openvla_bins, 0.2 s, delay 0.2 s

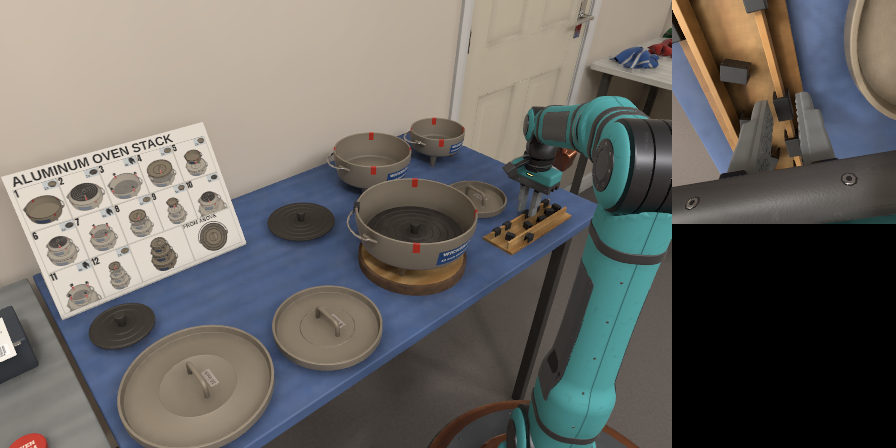R 478 -38 1326, 1 82 57, -63 -44 65, 21. Camera 762, -1 -82 -57

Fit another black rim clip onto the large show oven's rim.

128 128 128 128 128 128 0
